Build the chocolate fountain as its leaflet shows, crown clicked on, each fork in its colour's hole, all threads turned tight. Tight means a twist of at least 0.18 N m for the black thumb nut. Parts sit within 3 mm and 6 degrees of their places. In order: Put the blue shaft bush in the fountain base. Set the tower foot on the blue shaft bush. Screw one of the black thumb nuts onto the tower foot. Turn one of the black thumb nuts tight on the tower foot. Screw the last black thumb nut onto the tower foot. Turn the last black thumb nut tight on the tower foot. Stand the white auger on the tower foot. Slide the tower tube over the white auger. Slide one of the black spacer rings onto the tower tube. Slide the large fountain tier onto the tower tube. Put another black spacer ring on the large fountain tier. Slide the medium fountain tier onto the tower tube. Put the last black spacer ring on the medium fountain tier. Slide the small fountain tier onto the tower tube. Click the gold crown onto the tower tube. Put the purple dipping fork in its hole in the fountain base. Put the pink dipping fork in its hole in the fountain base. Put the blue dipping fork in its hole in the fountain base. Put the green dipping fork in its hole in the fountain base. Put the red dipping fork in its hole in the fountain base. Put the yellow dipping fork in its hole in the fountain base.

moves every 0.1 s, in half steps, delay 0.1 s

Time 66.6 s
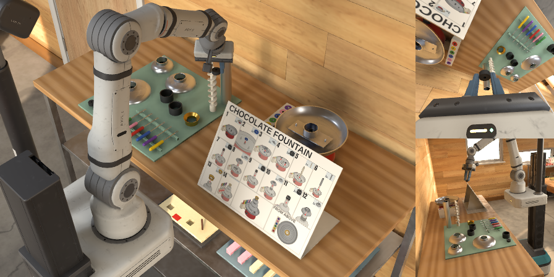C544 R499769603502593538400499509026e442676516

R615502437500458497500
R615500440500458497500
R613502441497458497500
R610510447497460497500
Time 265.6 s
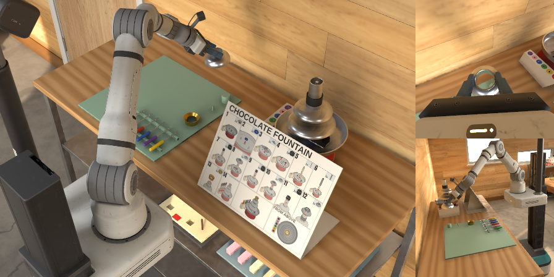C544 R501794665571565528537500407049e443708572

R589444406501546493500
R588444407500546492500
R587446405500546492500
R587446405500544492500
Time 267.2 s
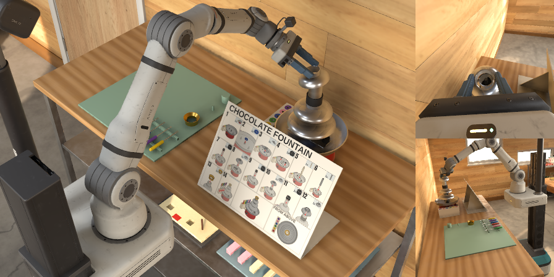C544 R571765594577555467460500408049e470697548

R501502499
hold
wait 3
R500500500
R500504500
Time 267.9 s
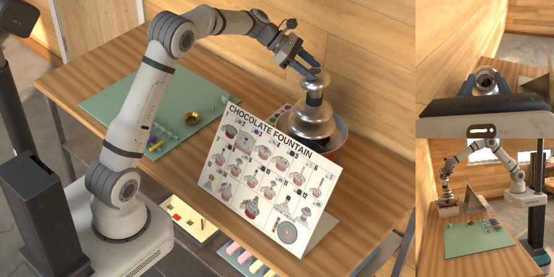C544 R571765594577555467461500408049e470698548

R500508500500500497500
R501508499
R504506499
R506502497
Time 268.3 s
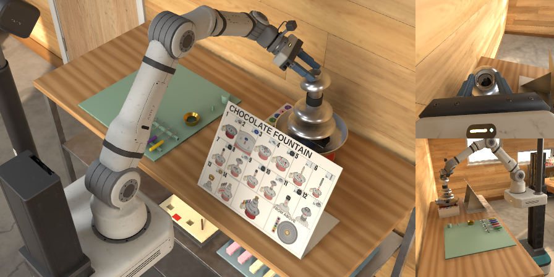C544 R571767594577554467461500408049e471698548

R507500496501500501500
R509500494501500504500
R509502494504500510500
R507506496507500518500
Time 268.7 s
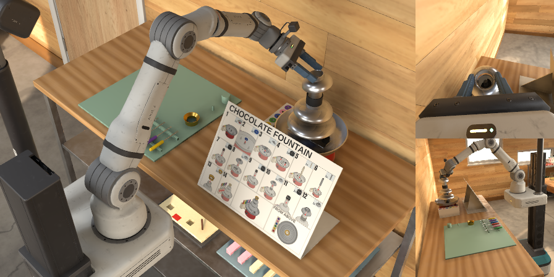C544 R573767593577555467461500408049e472698548

R504508499511500523500
R503510500510500521500
R500510500508500517500
R499510501506498514500
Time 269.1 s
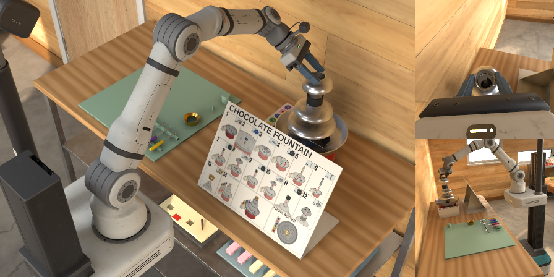C544 R574769593567568471460500408049e474699546

R500504500504498510500
R499502499
hold
hold
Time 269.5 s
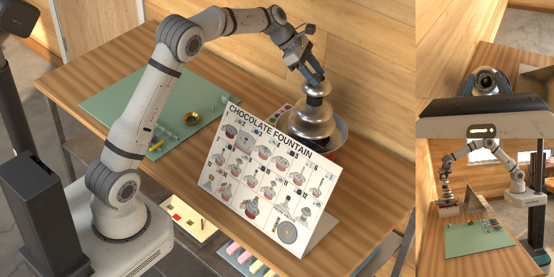C544 R574771593562574474461500408049e475699545

R500498500
R500504500
R500514500
R499526499
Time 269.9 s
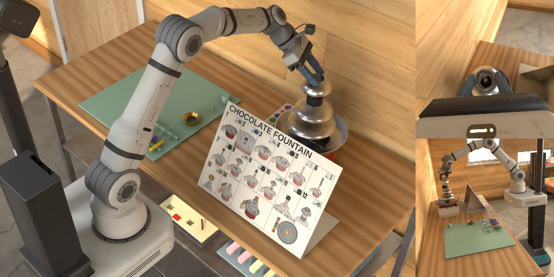C544 R574771593562574474461500408049e475699545

R499536499
R500534500
R500528500
R499518499
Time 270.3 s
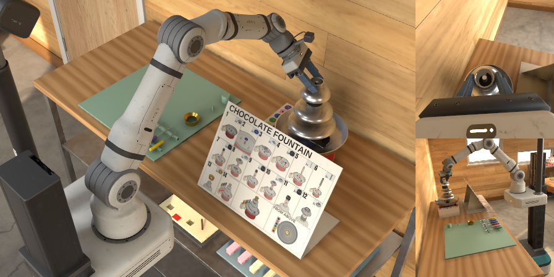C544 R574778593562574474461500408049e476701547

R499508499
hold
hold
R500502500500502500512
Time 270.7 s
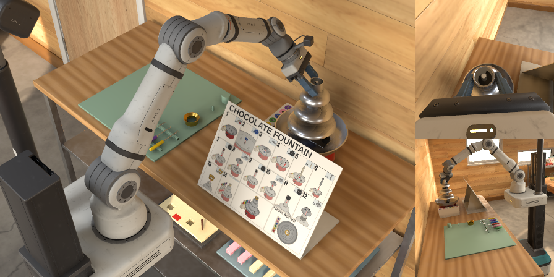C544 R574781593562574474461500408049e477701547

hold
hold
hold
hold
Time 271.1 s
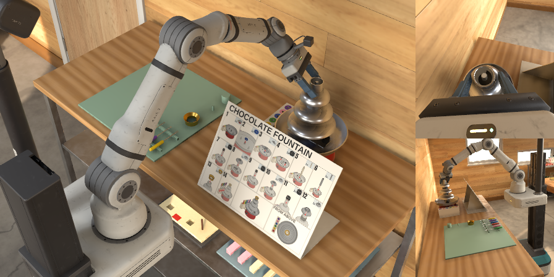C544 R574781593562574473460500408061e477701548

hold
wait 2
R494492503
R486486506
R470478513
